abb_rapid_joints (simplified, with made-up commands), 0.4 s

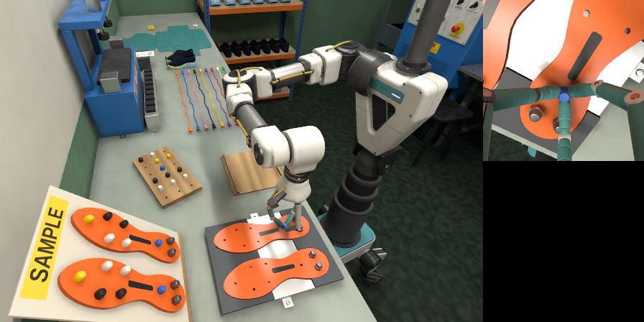R joints 89 11 -82 92 -96 97 1, 457 111 873, 0 1 -100, -18 -98 -1, 9, tips 0 -10 197, 9 7 198, -8 7 198. Torso joints 277. Base. Camera 777 452 1529, -34 -66 -67, -90 44 2
MoveAbsJ [89.1,10.7,-82.0,92.1,-96.4,96.8,0.7], v10, fine, tool0;
g_MoveTo 8.6;
Set_thumb [0.0,-10.0,196.5];
Set_index [9.2,6.9,198.1];
Set_middle [-8.4,6.6,198.1];
Set_torso [276.6];
Set_base [0.0,0.0,0.0];

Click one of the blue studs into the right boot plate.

MoveAbsJ [89.3,10.7,-82.1,92.2,-96.2,97.0,0.8], v10, fine, tool0;
g_MoveTo 67.2;
Set_thumb [0.0,27.7,178.2];
Set_index [-39.4,-23.5,164.8];
Set_middle [40.5,-23.6,164.7];
Set_torso [275.5];
Set_base [0.0,0.2,0.0];
